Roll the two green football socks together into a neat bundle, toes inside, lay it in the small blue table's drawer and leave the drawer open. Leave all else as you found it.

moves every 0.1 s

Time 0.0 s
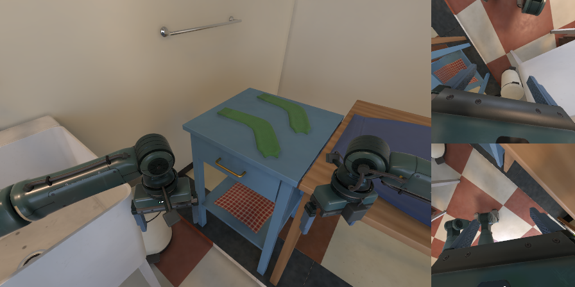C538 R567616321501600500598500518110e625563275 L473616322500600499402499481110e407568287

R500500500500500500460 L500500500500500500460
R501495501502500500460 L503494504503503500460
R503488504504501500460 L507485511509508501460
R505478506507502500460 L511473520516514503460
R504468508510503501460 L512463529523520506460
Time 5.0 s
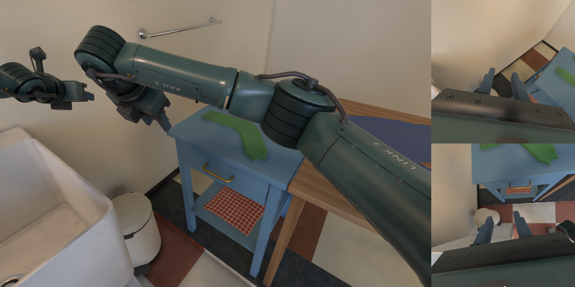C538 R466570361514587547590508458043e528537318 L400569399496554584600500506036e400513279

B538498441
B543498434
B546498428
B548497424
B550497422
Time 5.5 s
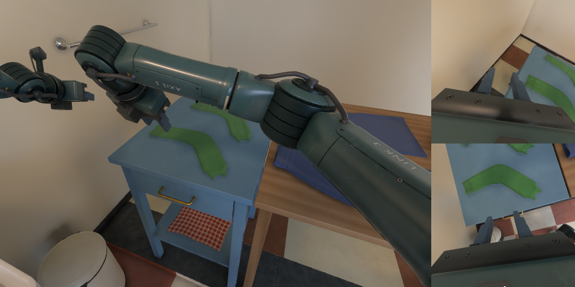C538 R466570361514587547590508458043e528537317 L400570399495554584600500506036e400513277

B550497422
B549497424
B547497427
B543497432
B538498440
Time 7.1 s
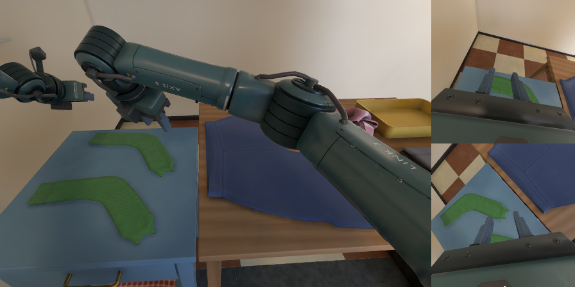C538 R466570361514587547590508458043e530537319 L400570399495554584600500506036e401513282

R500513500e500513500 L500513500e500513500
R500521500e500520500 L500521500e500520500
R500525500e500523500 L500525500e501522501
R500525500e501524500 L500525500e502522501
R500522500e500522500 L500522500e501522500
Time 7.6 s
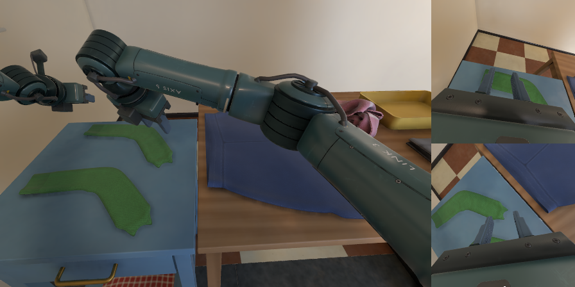C538 R466571361514587546590508458043e530537319 L400571399495554584600500506036e401512283

R500516500e499519500 L500516500e498521498
R500507500 L500507500
hold
hold
hold
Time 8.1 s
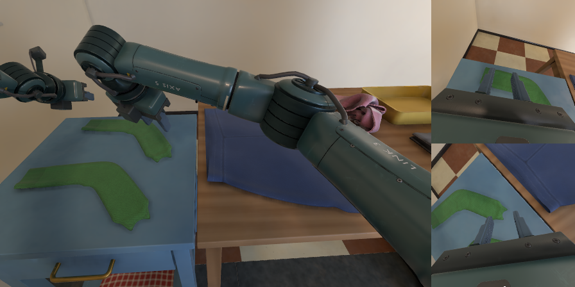C538 R466570361514587546590508458043e530537319 L400569399495554584600500506036e401513282

hold
R497516506500499500500 L495516504500499500500e498515505
R493532512 L490531508e495531509
R491540515500499500500 L486540511500498500500e495539510
R491537514500498500500 L487536511500498500500e497540509
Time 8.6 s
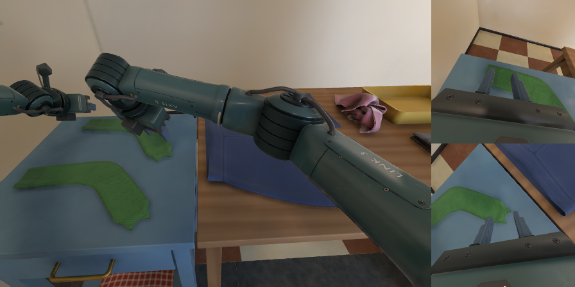C538 R463582366513587547591508459043e527542318 L396582402494554584600500508036e399524285

R492535513 L489535509e499541508
R493534512500499500500 L489534509500499500500e503539507
R495529509500499500500 L492529507e506531508
R497523506e497506497 L496523505500499500500e507523506
R498520504e497511496 L499519504
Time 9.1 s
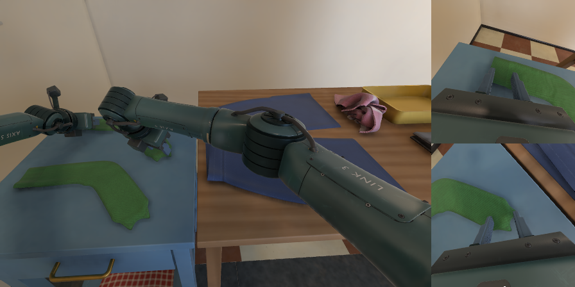C538 R460597371513587547592508461043e522548315 L392597406492554584600500509036e401541289

R499517503500500500492e497512496 L500517503500500500494
R499511503500500500500e498505497 L502510502
R497507505500499501490 L503506500500500500490
R495507508500499501490 L504506501499500500490
R494507509500500501490 L504506500499500500490
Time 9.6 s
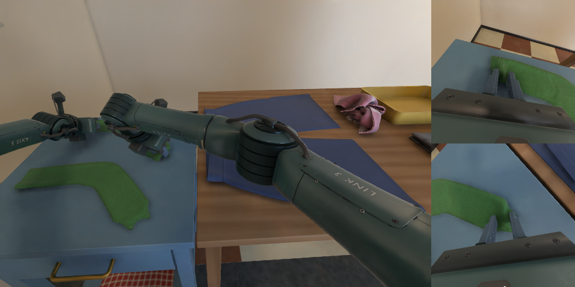C537 R460600372513588546592507461028e520551315 L393600407492553584600500509020e403545291

R495507510501500501490 L506506500499500500490
R495507510501500501490 L506506500499500500493e499501500
R497507509500500501490 L506506500498500500495e499502499
R498507508500500501493 L504506499
L504506500
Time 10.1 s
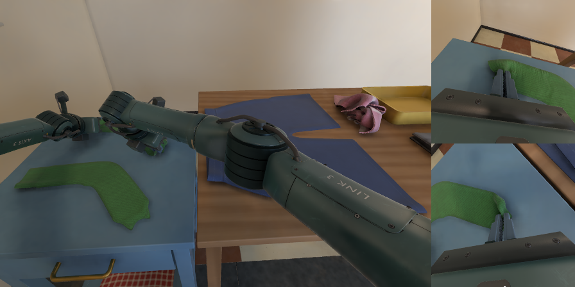C537 R457600376512587547592508461005e515550312 L395600407492553584600500510003e403544291

R501508503500500500495 L503506500
R501508502
hold
hold
R502498498498500500500 L502496494497499499500e491492494
R502488493497499500500 L501485488496499499500e483483490
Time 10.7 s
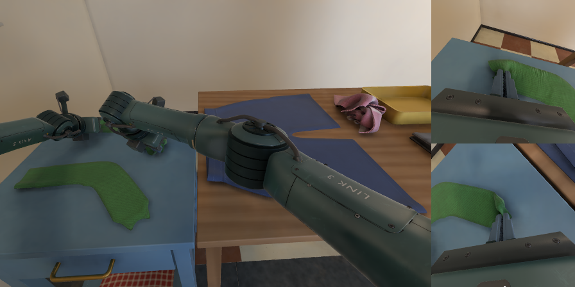C538 R457600375512587547592508461003e516550312 L396599406492555583599500510003e402543290

R501479490 L499475485497498499500
R501475489499498500500 L500472483497498499500
R502477487498498500500 L500476480496498499500
R501480484497498500500 L499480477495498499500
R501481480497498500500 L498483473494497499500e481485480
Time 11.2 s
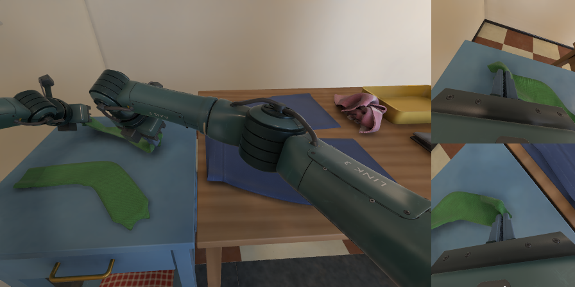C538 R458588368510589544593507464003e522545315 L396586396490560579599499514003e393530281

R502483476497497500500 L498484470494497499500e480488478
R503484475497497501500 L499485468494497499500
R502484474497497501500 L500485468494497499500
R502484474497497500500 L499485468494497499500
R502485474497497500500 L499485468494497499500
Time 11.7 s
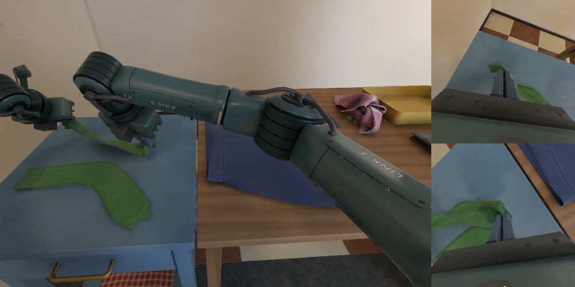C538 R459579355507591540595507469003e528542318 L395578379486569571598499520003e383523269

R502485474496497500500e507491502 L499485468494497499500e492494488
R502484474496497500500e507482502 L499485468494497499500e490488478
R502484474497497500500e507475501 L498485468495497499500
R502485476497497501500e508476501 L499486470495497499500
R502491485e504484500 L499493481496498499500
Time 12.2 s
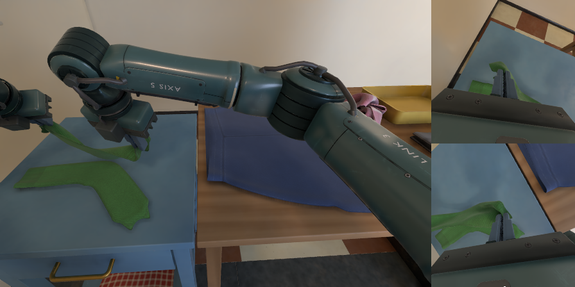C538 R460571341504593535596506474003e532533319 L395570362484576563597500525003e378518257

L500497494
hold
hold
hold
hold
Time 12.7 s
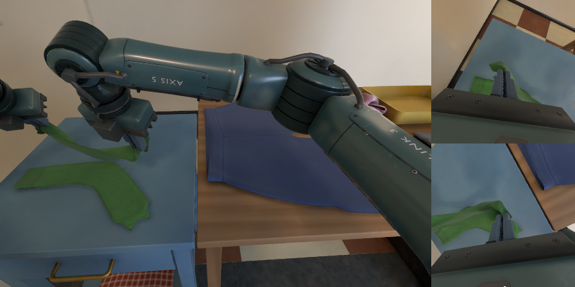C538 R460570340503594534596506474003e533531319 L395569360484576562597500526003e377518256

hold
hold
hold
hold
hold
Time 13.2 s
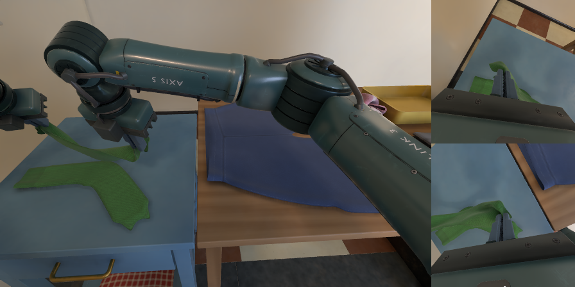C538 R460570340503594534596506474003e533531319 L395569360484576562597500526003e377518256

hold
hold
hold
R498511496 L498511496
R496522491 L497522492
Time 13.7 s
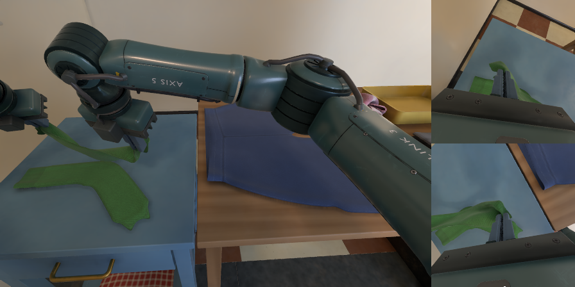C538 R460570340503594535596506474003e532532319 L395569360484576562597500526003e377518256

R493527484 L493528484
R492526478 L491526478e487519482
R491526475 L490525475
R491526475 L490526476
R492526478 L492527479
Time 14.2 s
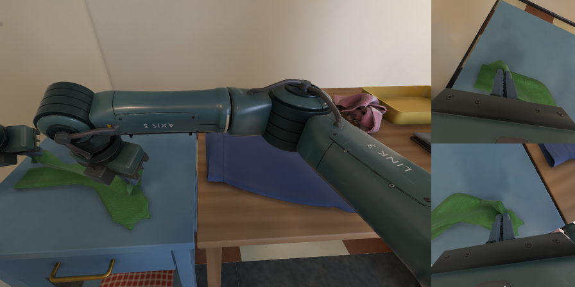C538 R456585330503594535596506474003e529539318 L390583350484576562597500526003e371527247

R493525483 L494526482
R495522488 L495522487
R497519491 L496518492e497512494
R498514495 L498515495e498511497
R499511498 L500511498
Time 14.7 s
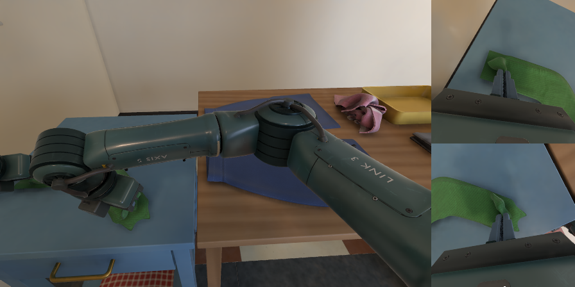C538 R453596322503594535596506474003e525545317 L388595343484576562597500526003e369534241

R500506499 L500505500
L500502500
R500500500
hold
R500500500500500500515 L500500500500500500512
